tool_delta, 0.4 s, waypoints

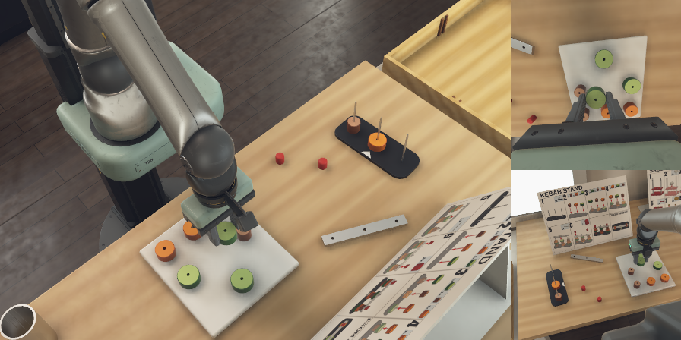R -110 873 495, 0 100 0, -76 0 -65, 37. Camera 1781, -5 81 58, 100 7 0

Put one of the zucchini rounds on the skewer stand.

R532349449500500500497
